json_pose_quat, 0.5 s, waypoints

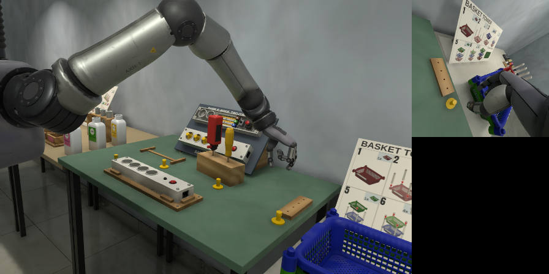R 467 -517 164, 1 0 -100, 17 -99 0, 18, tips 13 18 104, 13 60 105, 5 37 63, -8 33 55. Base. Camera -307 -666 433, 87 42 -26, 45 -89 5
{"arm": {"position": [0.467, -0.517, 0.164], "rotation": [0.001, -0.996, -0.086, -0.007], "gripper": 0.018, "thumb": [0.013, 0.018, 0.104], "index": [0.013, 0.060, 0.105], "middle": [0.005, 0.037, 0.063], "ring": [-0.008, 0.033, 0.055]}, "base": [0.000, 0.000, 0.000]}

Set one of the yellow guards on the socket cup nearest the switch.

{"arm": {"position": [0.461, -0.529, 0.056], "rotation": [0.003, -0.999, -0.044, -0.002], "middle": [0.005, 0.037, 0.062], "ring": [-0.008, 0.033, 0.056]}}
